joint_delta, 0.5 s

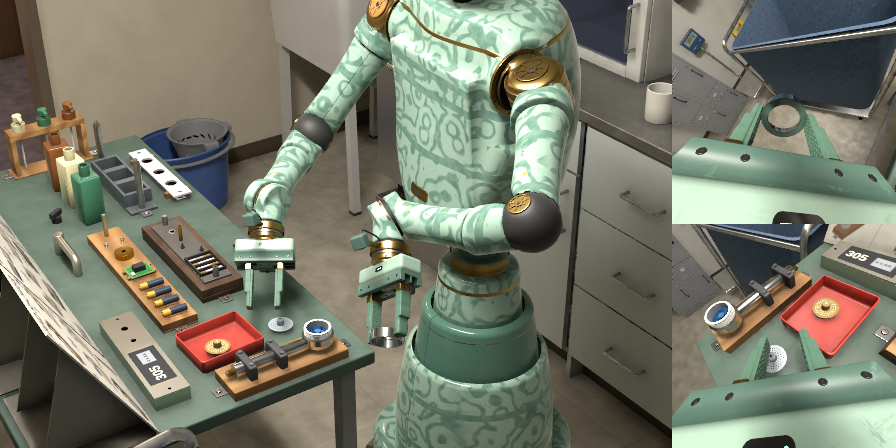R joints 38 15 -54 84 -144 46 -29, 522 57 59, 40 71 -58, 87 -50 -1, 41. L joints 73 55 -100 124 79 -146 140, 434 366 147, 45 69 -57, 34 -72 -61, 57. Torso joints 360. Base. Camera 1173 1668 1220, -39 -77 -50, -88 46 -3

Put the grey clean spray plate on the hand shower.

R473530493554504501496500 L500500500500500499501491 B500500500
